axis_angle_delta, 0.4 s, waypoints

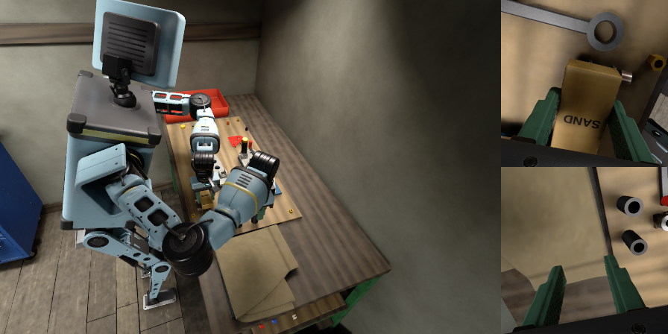R 439 -381 204, 1 0 -100, 2 100 0, 41. L 311 -150 53, -1 -1 -100, -100 -1 1, 49. Base. Camera 164 -874 903, 32 67 -67, 93 -35 9

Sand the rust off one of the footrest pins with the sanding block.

right position: 0.0 -0.1 0.0
left position: 0.0 -0.7 -0.5; rotation: -0.82 0.57 -0.06 0.2; gripper: 3.9
base: 0.0 0.0 0.0
